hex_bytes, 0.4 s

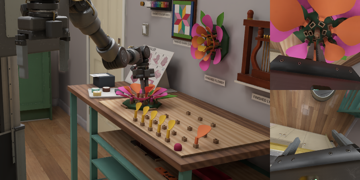R -206 172 908, 0 100 0, 59 0 81, 110. L 67 497 2055, 12 97 -23, 90 0 45, 9. Base. Camera 1432, 1 23 97, 100 -2 0

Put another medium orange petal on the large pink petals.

80080080080080080000080C7F18217F680C810EC2800800800
